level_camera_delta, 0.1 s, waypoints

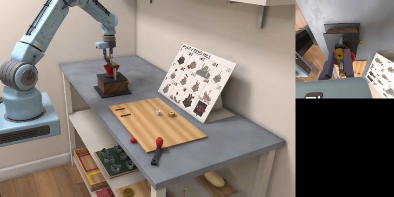R -202 460 1620, 1 100 -1, 82 0 58, 24. Camera 644, 1 40 92, 100 -2 0

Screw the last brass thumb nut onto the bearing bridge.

R503502494500556499476
